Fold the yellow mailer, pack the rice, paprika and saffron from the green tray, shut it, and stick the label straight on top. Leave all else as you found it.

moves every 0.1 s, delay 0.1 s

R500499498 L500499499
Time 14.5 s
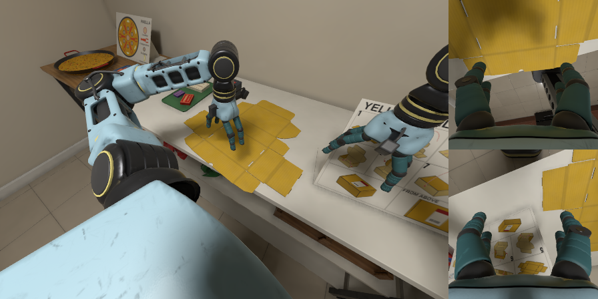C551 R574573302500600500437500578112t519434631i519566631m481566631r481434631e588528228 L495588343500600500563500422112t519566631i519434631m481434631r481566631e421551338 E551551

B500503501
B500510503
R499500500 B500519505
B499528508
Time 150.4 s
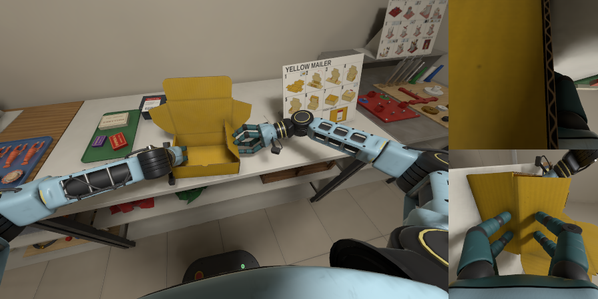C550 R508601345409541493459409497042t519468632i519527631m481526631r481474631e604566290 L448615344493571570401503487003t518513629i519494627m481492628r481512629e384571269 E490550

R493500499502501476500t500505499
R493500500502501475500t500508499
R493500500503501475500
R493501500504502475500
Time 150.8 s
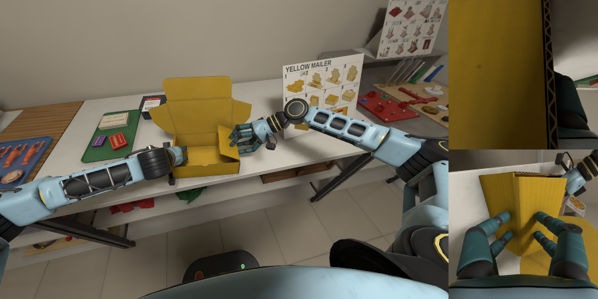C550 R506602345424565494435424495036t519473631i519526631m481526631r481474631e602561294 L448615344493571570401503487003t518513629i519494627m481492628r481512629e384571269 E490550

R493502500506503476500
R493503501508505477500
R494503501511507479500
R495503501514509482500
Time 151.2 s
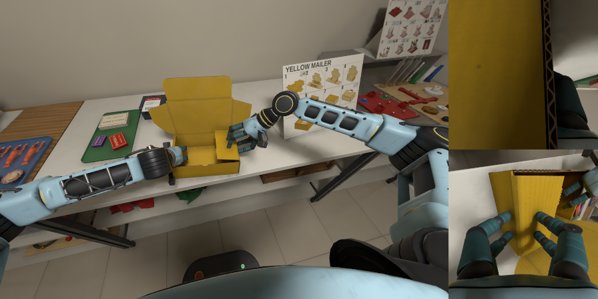C550 R505603345441581502419441494036t519474631i519526631m481526631r481474631e599558298 L448615344493571570401503487003t518513629i519494627m481492628r481512629e385571269 E490550

R495504502517509485500
R495504502518508485500
R495505502519507485500
R496505502519507485500
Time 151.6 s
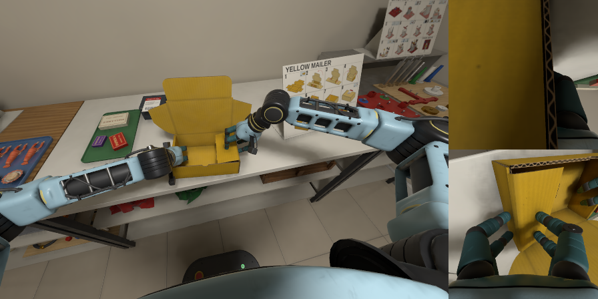C550 R504604347461588525408461493037t519473631i519527631m481526631r481474631e595554302 L448615344493571570401503487003t518513629i519494627m481492628r481512629e385571270 E490550

R496506502519506484500t500501499
R496507503519505484500i500499500
R497508503519505484500e478498515
R497508503520504485500e476498515
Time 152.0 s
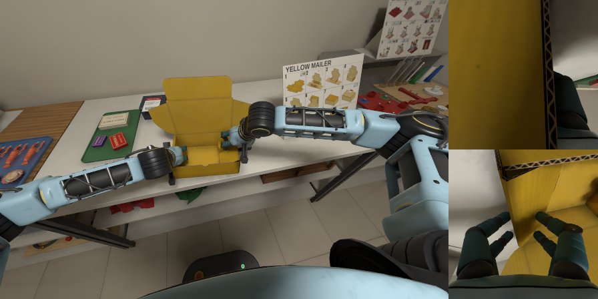C550 R503606348477587544403478492037t519474631i519527631m481526631r481474631e591554305 L448615344493571570401503487003t518513629i519494627m481492628r481512629e385571270 E490550

R498509504521503486500 Le500503499
R498509504521502487500
R500508503518502490500t500503500i500493499m500494499r500507499
R503506502513501494500t500513497i500479494m500480494r500521494
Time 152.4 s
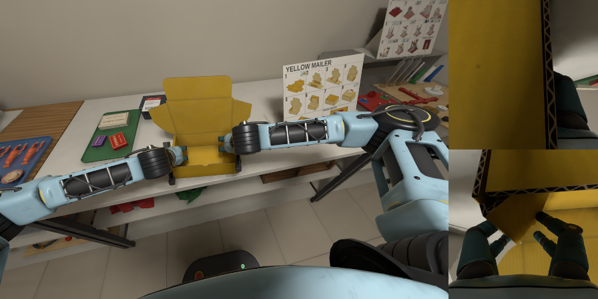C550 R503608350493575566400497492036t519474630i519526631m481525631r481475631e582554310 L448615344493571570401503487003t518513629i519494627m481492628r481512629e385570270 E490550

R506505501t500521493i500468487m500469487r500532486
R507504501504500499500i500470486m500473487r500529486
R505505500503500500500t500512497i500482493m500487495r500520492
R502508500t500505500i500489497m500498501r500511497
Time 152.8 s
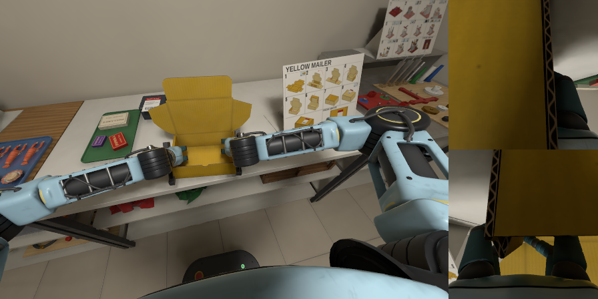C550 R504610350495570571400500493014t519485628i519515628m481507625r481486628e582555310 L448615344493571570401503487003t518513629i519494627m481492628r481512629e385570270 E490550

R501510500t500501501i500493499m500502502r500506499
Rt500499501i500496500m500503502r500503500
Rt500505499i500488496m500494498r500511496
Rt500513494i500477489m500482490r500522489
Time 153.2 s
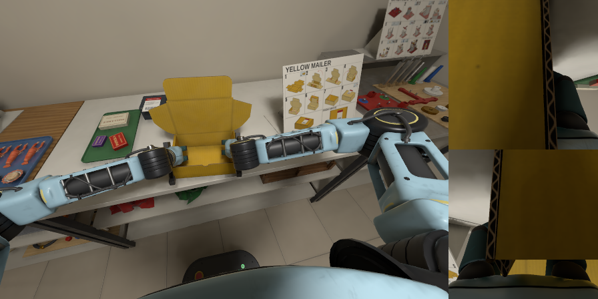C550 R504611350495569573400499493016t518484629i519516630m481510628r481485630e582556310 L448615344493571570401503487003t518513629i519494627m481492628r481512629e385570270 E490550

Rt500517492i500472485m500477486r500527485
Ri500474486m500477486
Ri500476487
Rt500514494r500525487
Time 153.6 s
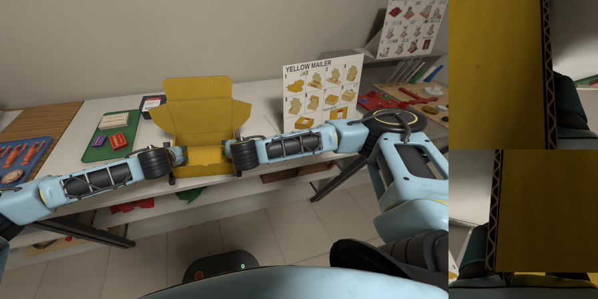C550 R505611350495568573400500493010t518486628i519513629m481508627r481487629e582556310 L448615344493571570401503487003t518513629i519494627m481492628r481512629e385570270 E490550

hold
Rm500477486
hold
hold
hold
Ri500477488m500477485
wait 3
Rm500476484r500524487
hold
hold
R500500500500500500500
hold
hold
Rm500476483r500524488
Rt500508497i500486494m500484491r500515494
Rt500501500i500498499m500497499r500503499
Rt500498500i500502500m500502500r500498500
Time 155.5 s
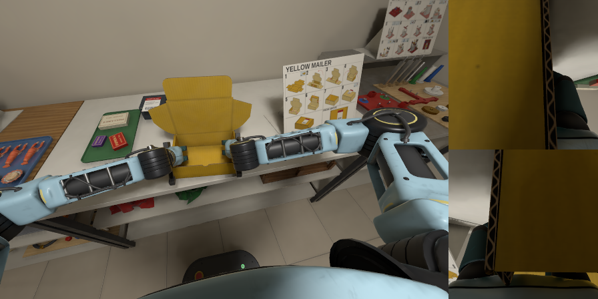C550 R505611350495568573400500493011t518486628i519513629m481508627r481487629e582556310 L448615344493571570401503487003t518513629i519494627m481492628r481512629e385570270 E490550

Rt500497500i500503500m500503500r500497500
hold
hold
Rm500501500
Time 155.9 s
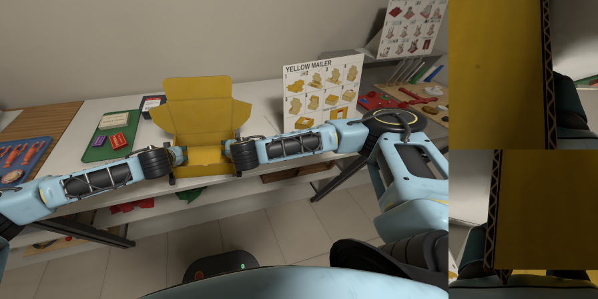C550 R505611350495568573400500493018t518483629i519517629m481511627r481484629e582556310 L448615344493571570401503487003t518513629i519494627m481492628r481512629e385570270 E490550

Rt500501500
hold
hold
Ri500498499
hold
hold
hold
hold
Ri500497499
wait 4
Rt500500502i500504502m500503504r500501502
Ri500505502
hold
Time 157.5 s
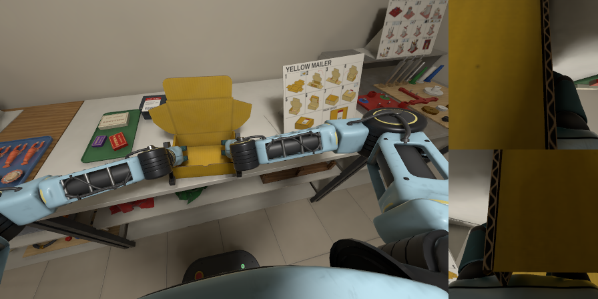C550 R505611350495569573400500493018t518483629i519518629m481513628r481484629e582556310 L448615344493571570401503487003t518513629i519494627m481492628r481512629e385570270 E490550

Rt500503501m500498502r500503501
Rm500496500r500504500
Rt500504500i500501500m500495500r500502500
Rt500503499i500495499m500495498r500505498
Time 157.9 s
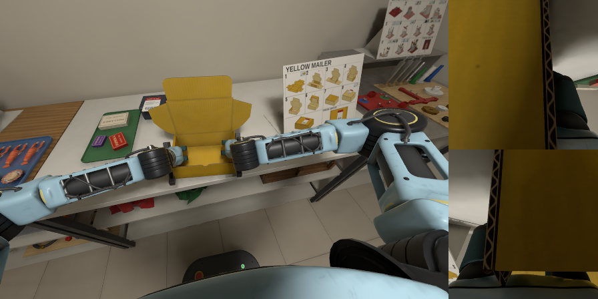C550 R505611350495569573400500493022t518484631i519523631m481514631r481485631e582556310 L448615344493571570401503487003t518513629i519494627m481492628r481512629e385570270 E490550

Rt500511495i500481494m500482492r500518492
Rt500519491i500469487m500471483r500529484
Rt500521489i500469485m500468480r500532481
Ri500475487
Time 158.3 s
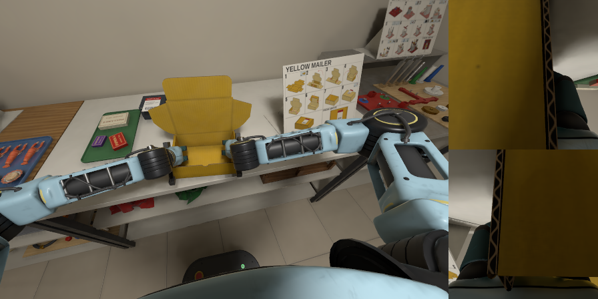C550 R505611350495569573400500493012t518487630i519516629m481511630r481488630e582556310 L448615344493571570401503487003t518513629i519494627m481492628r481512629e385570270 E490550

hold
Rt501518491r500529482
Rm500469480
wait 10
R498504499t500515493i500480490m500473483r500526485 Lt500486493i500519488m500520488r500477487
R498508498499500500500t500511495i500486493m500478487r500520489 Lt500489495i500514492m500515492r500483491
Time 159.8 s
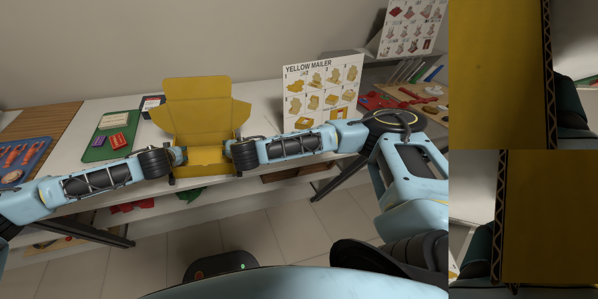C550 R505612350495568573400500493009t518489629i519514629m481511630r481489630e582556310 L448615344493571570401503487003t518513629i519494627m481492628r481512629e384570269 E490550

R498510498t500509497i500490496m500482491r500517492 Lt500492497i500510495m500512495r500487494
R498512498t500507497i500493497m500485492r500514493 Lt500494498i500507496m500509496r500489495
R498514498t501506498m500487494r500512495 Lt500495498i500505497m500507497r500491496
R498516499t501505498i500495498m500489495r500511496 Lt500496499i500504498m500506497r500493497
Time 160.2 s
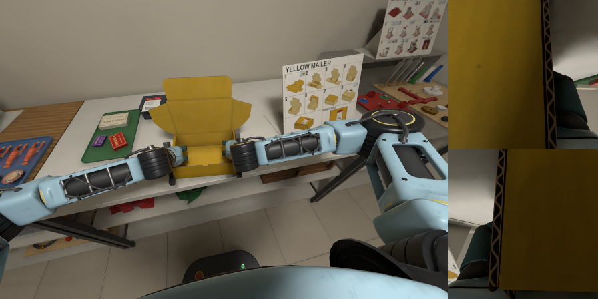C550 R505612351495568573400501493010t518488629i519514629m481511630r481489630e581557311 L448615344493571570401503487004t518514629i519493628m481491628r481512629e385571270 E490550

R498516499i500497499m500491496r500510496 Lt500497499i500503499m500505498r500494498
R499517499t501505499i500499500m500492497r500509497 Li500502499m500504498r500495498
R499516499499499501500t500505499 Lt500497499
Rt500505499m500493498r500509497 Li500502499m500503499r500495498
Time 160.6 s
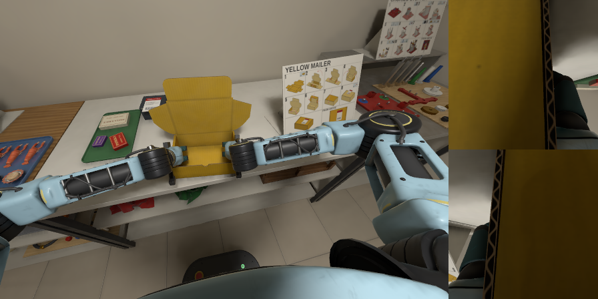C550 R505614351496570572400501494009t518487630i519512628m481509629r481488630e581557311 L448615344493571570401503486006t518515630i519492628m481491628r481513629e385571271 E490550

Rt500505498i500501500 Lt500498499r500496498
Rm500495498 Li500502499
hold
Rm500496498r500509496 Li500501500m500503499
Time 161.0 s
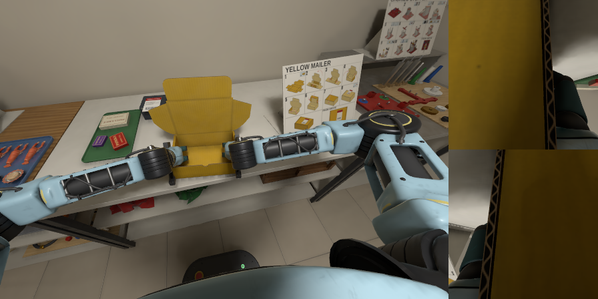C550 R505615351496572569400501494010t518486630i519512628m481508629r481487631e581557311 L448615344493571570401503486006t518515629i519492628m481491629r481513629e385571271 E490550

Lr500496499
Ri500501500
Li500501499
hold
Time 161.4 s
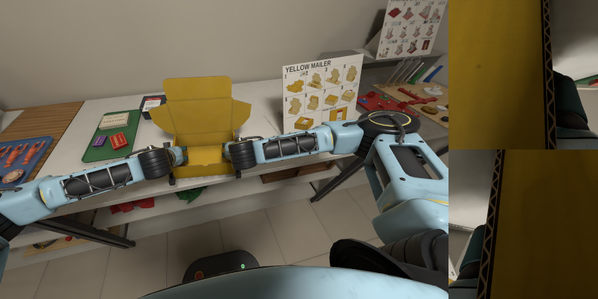C550 R505615351497572569400501494010t518486630i519513628m481508629r481487630e581558311 L448615344493571570401503486007t518515629i519492628m481491629r481513629e385571271 E490550

R500512501
R500515501 Lt500498500
R500516501
hold
L500506503
hold
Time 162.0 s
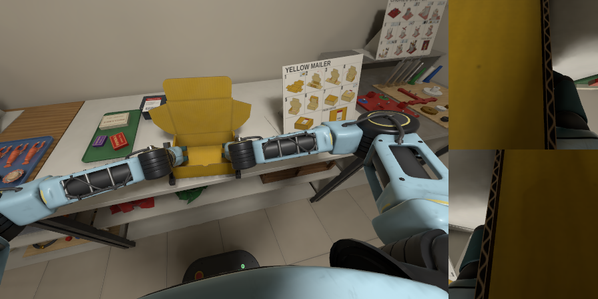C550 R505616351497573569400501494011t518486630i519513628m481508629r481486630e581558312 L448615344493571570401503486007t518515630i519492628m481491629r481513629e385571271 E490550

Li500501500
hold
hold
hold
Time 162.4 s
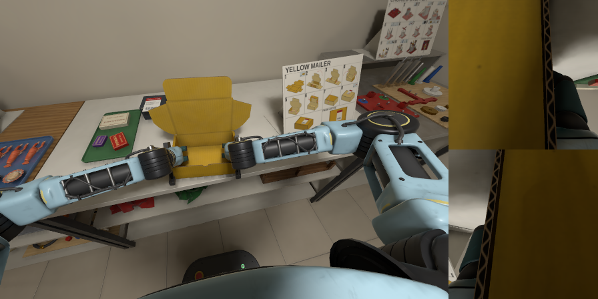C550 R505616350497573568400501494011t518486630i519513628m481508629r481486630e580558312 L448615344493571570401503486007t518515630i519492628m481491629r481513629e385571271 E490550

hold
hold
Lm500502499
hold
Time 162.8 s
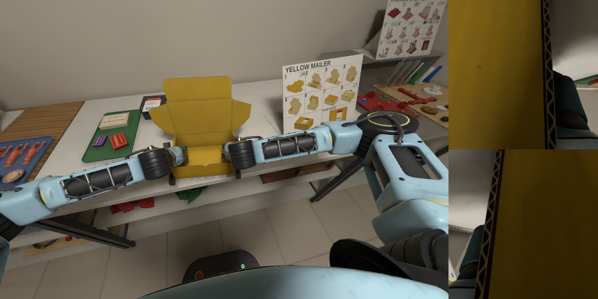C550 R505616350497573568400501494011t518486630i519513628m481508629r481486630e580558312 L448615344493571570401503486007t518515630i519492628m481491629r481513629e385571271 E490550

hold
hold
R500509503t501507497i500497499m500493497r500512495 Lt500495498i500504498m500506497r500493497
R500505503t501514494i500486494m500483491r500522489 Lt500488495i500514493m500516492r500483492
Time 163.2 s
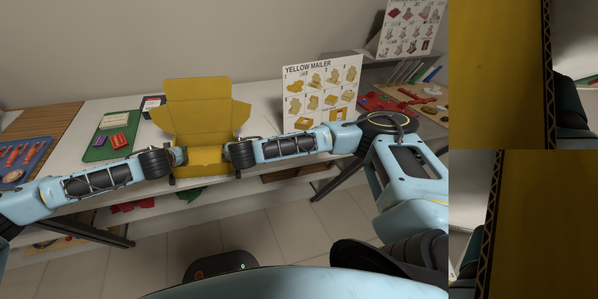C550 R505616350497573568400501494011t518486630i519513628m481508629r481486630e580558312 L448615344493571570401503486007t518515630i519492628m481491629r481513629e385571271 E490550

R500501503t501520490i500477488m500474484r500531482 Lt500482491i500523486m500525485r500473485
R500496503t500520490m500474483r500531481 Lt500482491r500473484
R500492502i500484491
R500489502t500515493i500488493m500480488r500524487
